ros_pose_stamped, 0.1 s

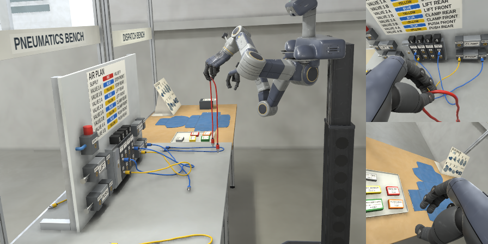R 412 -459 1151, 16 -13 -98, 77 -60 21, 27, tips 15 26 124, 24 68 126, 6 68 125, -10 40 66, -21 39 59. L 488 106 1292, 17 -29 -94, -87 -50 0, 0, tips 14 -45 124, 24 -55 125, 7 -59 125, -10 -43 56, -22 -42 51. Base. Camera 324 2021 1557, 16 -96 -24, -99 -15 -5
right_pose: {position: {x: 0.4125, y: -0.4585, z: 1.1512}, orientation: {x: 0.894, y: 0.435, z: 0.045, w: 0.094}}
right_gripper: {position: 0.0272}
right_thumb: {thumb_x: 0.0149, thumb_y: 0.0256, thumb_z: 0.1245}
right_index: {index_x: 0.0237, index_y: 0.0679, index_z: 0.1255}
right_middle: {middle_x: 0.0063, middle_y: 0.0677, middle_z: 0.1254}
right_ring: {ring_x: -0.0101, ring_y: 0.0397, ring_z: 0.0659}
right_little: {little_x: -0.0215, little_y: 0.0390, little_z: 0.0595}
left_pose: {position: {x: 0.4881, y: 0.1061, z: 1.2919}, orientation: {x: 0.853, y: -0.492, z: 0.151, w: 0.086}}
left_gripper: {position: 0.0000}
left_thumb: {thumb_x: 0.0145, thumb_y: -0.0448, thumb_z: 0.1238}
left_index: {index_x: 0.0243, index_y: -0.0551, index_z: 0.1252}
left_middle: {middle_x: 0.0071, middle_y: -0.0589, middle_z: 0.1250}
left_ring: {ring_x: -0.0102, ring_y: -0.0431, ring_z: 0.0556}
left_little: {little_x: -0.0223, little_y: -0.0423, little_z: 0.0507}
base: {forward: 0.0000, left: 0.0000, turn_left: 0.000}

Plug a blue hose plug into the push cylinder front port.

right_pose: {position: {x: 0.4124, y: -0.4586, z: 1.1512}, orientation: {x: 0.894, y: 0.435, z: 0.046, w: 0.094}}
left_pose: {position: {x: 0.4881, y: 0.1061, z: 1.2921}, orientation: {x: 0.853, y: -0.492, z: 0.151, w: 0.086}}
left_thumb: {thumb_x: 0.0183, thumb_y: -0.0678, thumb_z: 0.1129}
left_index: {index_x: 0.0215, index_y: -0.0443, index_z: 0.1209}
left_middle: {middle_x: 0.0057, middle_y: -0.0476, middle_z: 0.1196}
left_ring: {ring_x: -0.0104, ring_y: -0.0436, ring_z: 0.0562}
left_little: {little_x: -0.0218, little_y: -0.0418, little_z: 0.0511}
